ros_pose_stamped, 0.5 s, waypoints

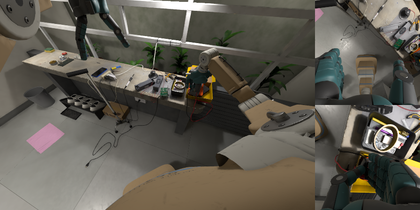R 533 -536 104, 19 -9 -98, 90 -39 21, 8, tips 0 -20 181, 43 13 184, 14 13 184, -14 13 184, -43 13 184. L 660 -33 434, 1 0 -100, 0 -100 0, 156, tips 0 97 180, 43 -93 183, 14 -93 183, -14 -93 183, -43 -93 183. Camera 101 -38 635, 57 -26 -78, -42 -91 0
right_pose: {position: {x: 0.5330, y: -0.5360, z: 0.1041}, orientation: {x: 0.832, y: 0.544, z: 0.055, w: 0.091}}
right_gripper: {position: 0.0076}
right_thumb: {thumb_x: 0.0000, thumb_y: -0.0204, thumb_z: 0.1805}
right_index: {index_x: 0.0427, index_y: 0.0130, index_z: 0.1836}
right_middle: {middle_x: 0.0142, middle_y: 0.0130, middle_z: 0.1836}
right_ring: {ring_x: -0.0142, ring_y: 0.0130, ring_z: 0.1836}
right_little: {little_x: -0.0427, little_y: 0.0130, little_z: 0.1836}
left_pose: {position: {x: 0.6598, y: -0.0329, z: 0.4344}, orientation: {x: 1.000, y: 0.001, z: 0.004, w: 0.001}}
left_gripper: {position: 0.1564}
left_thumb: {thumb_x: 0.0000, thumb_y: 0.0966, thumb_z: 0.1802}
left_index: {index_x: 0.0427, index_y: -0.0934, index_z: 0.1834}
left_middle: {middle_x: 0.0142, middle_y: -0.0934, middle_z: 0.1834}
left_ring: {ring_x: -0.0142, ring_y: -0.0934, ring_z: 0.1834}
left_little: {little_x: -0.0427, little_y: -0.0934, little_z: 0.1834}

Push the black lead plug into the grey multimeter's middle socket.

right_pose: {position: {x: 0.5330, y: -0.5359, z: 0.1041}, orientation: {x: 0.834, y: 0.541, z: 0.057, w: 0.090}}
right_gripper: {position: 0.0130}
right_thumb: {thumb_x: 0.0000, thumb_y: -0.0216, thumb_z: 0.1805}
right_index: {index_x: 0.0427, index_y: 0.0172, index_z: 0.1836}
right_middle: {middle_x: 0.0142, middle_y: 0.0172, middle_z: 0.1836}
right_ring: {ring_x: -0.0142, ring_y: 0.0172, ring_z: 0.1836}
right_little: {little_x: -0.0427, little_y: 0.0172, little_z: 0.1836}
left_pose: {position: {x: 0.6603, y: -0.0329, z: 0.4342}, orientation: {x: 1.000, y: 0.001, z: 0.001, w: 0.000}}
